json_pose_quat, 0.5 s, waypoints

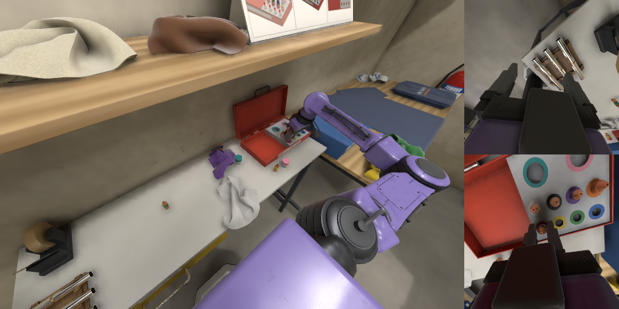R 383 -614 56, 25 -3 -97, -14 -99 -1, 24. L 319 380 121, -1 0 -100, 64 -77 0, 94. Base. Head -38 48. Camera 112 -49 553, 53 -41 -74, -62 -79 0
{"right": {"position": [0.383, -0.614, 0.056], "rotation": [0.006, 0.990, -0.070, 0.125], "gripper": 0.024}, "left": {"position": [0.319, 0.380, 0.121], "rotation": [0.000, 0.940, 0.341, -0.003], "gripper": 0.094}, "base": [0.000, 0.000, 0.000], "head": [-0.665, 0.838]}

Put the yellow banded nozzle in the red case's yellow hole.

{"right": {"position": [0.383, -0.613, 0.104]}}
